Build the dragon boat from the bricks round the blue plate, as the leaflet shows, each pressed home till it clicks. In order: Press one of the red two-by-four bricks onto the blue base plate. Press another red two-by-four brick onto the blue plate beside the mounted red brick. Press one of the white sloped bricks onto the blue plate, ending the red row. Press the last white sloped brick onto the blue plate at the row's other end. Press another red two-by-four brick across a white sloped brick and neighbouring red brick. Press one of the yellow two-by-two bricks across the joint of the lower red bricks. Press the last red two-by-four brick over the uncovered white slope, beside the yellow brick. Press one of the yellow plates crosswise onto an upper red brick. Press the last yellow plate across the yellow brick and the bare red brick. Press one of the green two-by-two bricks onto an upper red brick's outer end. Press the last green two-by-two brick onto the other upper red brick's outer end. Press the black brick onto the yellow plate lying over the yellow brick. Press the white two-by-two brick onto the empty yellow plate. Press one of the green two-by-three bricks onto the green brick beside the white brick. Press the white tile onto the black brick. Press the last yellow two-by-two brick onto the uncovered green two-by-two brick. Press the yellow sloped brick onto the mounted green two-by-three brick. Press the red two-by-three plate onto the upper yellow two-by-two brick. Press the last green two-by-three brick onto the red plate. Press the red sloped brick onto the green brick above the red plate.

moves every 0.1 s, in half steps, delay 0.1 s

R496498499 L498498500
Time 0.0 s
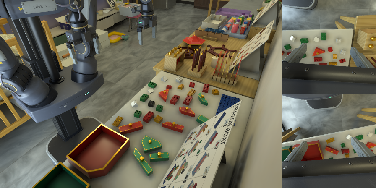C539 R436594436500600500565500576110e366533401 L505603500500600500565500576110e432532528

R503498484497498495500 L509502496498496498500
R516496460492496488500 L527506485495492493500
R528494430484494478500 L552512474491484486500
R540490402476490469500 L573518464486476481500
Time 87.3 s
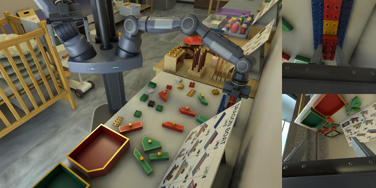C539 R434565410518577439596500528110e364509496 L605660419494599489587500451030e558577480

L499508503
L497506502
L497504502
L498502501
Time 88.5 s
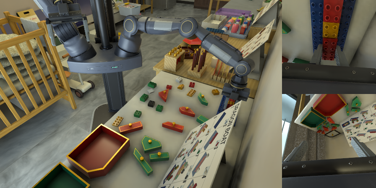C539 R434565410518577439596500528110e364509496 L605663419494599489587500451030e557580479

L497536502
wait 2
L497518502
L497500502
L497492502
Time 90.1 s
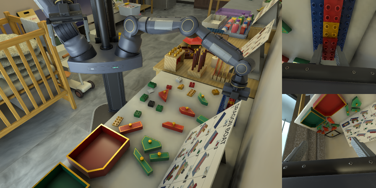C539 R434565410518577439596500528110e364509496 L605662419494599490587500451030e558578479

L497502502
L497502502
L498504501
L498514501
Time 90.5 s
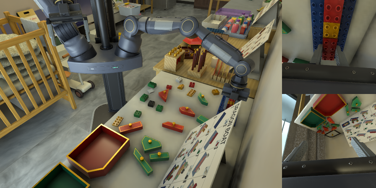C539 R434565410518577439596500528110e364509496 L605663419494599489587500451030e558579479

L498524501
L498534501
L499538503
L499536503
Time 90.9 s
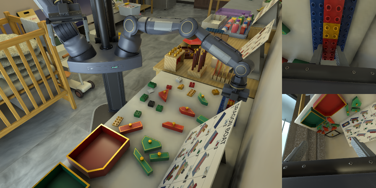C539 R434565410518577439596500528110e364509496 L605664419494599489587500451030e557581479

hold
hold
L497518502
L497502502500500500514
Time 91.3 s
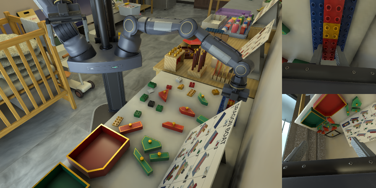C539 R434565410518577439596500528110e364509496 L605664419494599489587500451030e557580479

L497498502
hold
hold
hold
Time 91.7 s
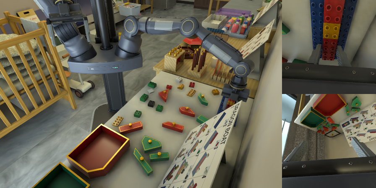C539 R435565410518577439596500528110e364510496 L605664419494599489587500451044e558579479

hold
hold
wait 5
L497472502
L495448503500496500500
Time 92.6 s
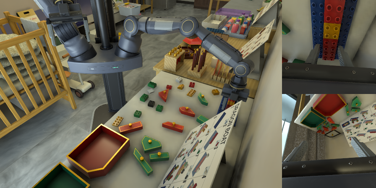C539 R434565410518577439596500528110e364509496 L605663419494599489587500451044e558577480

L490436514502482499500e502442521
L478440529503466498527
L463458549503450498500
L447486566504442499500
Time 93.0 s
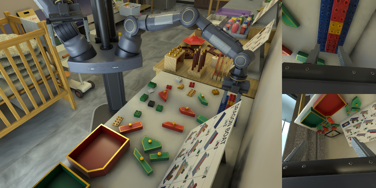C539 R434565410518577439596500528110e364509496 L602651423497599490595499468044e557559487

L441502574506438501500
L441506575506434501500
L439506574506432501500
L439506574507432503500
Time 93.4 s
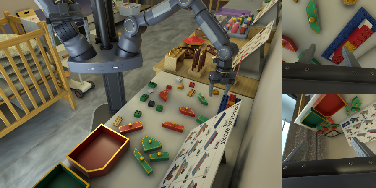C539 R434565410518577439596500528110e364509496 L590651438502600493599499515071e551543493

L440508576505434504500
L436508578505434504500
L436506578505436504500
L438506577505440504500
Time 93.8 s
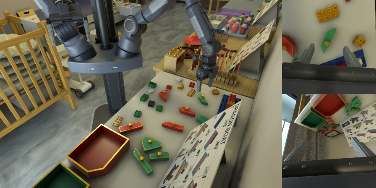C539 R434565410518577439596500528110e364509496 L577653455502600498579500561071e544533496

L450506559502458503500
L464504543502476503500
L481500522501490502500
hold
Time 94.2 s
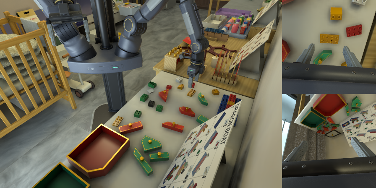C539 R434565410518577439596500528110e364509496 L568655466500600500560500580071e541529498

hold
L498500501
L498502501500500500496
L502514499
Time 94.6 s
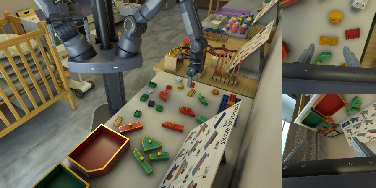C539 R434565410518577439596500528110e364509496 L567655466500600500559500580071e541529498

L507528496
L507538496
L502542496
L500544500
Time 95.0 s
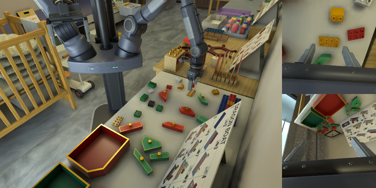C539 R434565410518577439596500528110e364509496 L569663465500600500559500580067e545535494

L500542500
L498536501
L498526501
L498514501
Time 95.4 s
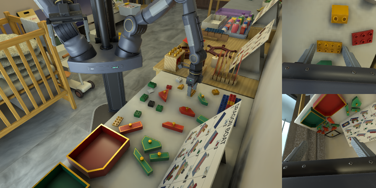C539 R434565410518577439596500528110e364509496 L569671465500600500559500580067e548541490

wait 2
L498498501500500500460
L498498501500500500460
L498498501500500500460
hold
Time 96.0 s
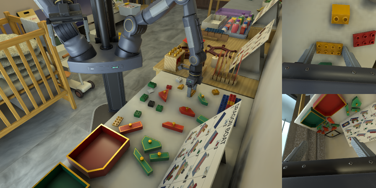C539 R434565410518577439596500528110e364509496 L569672465500600500559500580066e548541490

L499498503500500500460
L499498503500500500490
L498498501500500500490
L498498501500500500490
